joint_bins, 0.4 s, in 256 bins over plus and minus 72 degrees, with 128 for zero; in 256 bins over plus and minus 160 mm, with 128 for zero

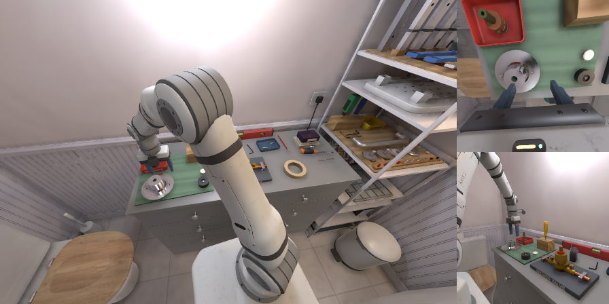R joints -34 26 102 -1 53 39, 497 290 126, 0 -1 -100, -8 -100 1, 72. Torso joints 510. Base. Camera 2 127 664, 68 -20 -70, -28 -96 0

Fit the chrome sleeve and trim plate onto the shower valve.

122 136 119 128 130 133 167 128 128 128 128
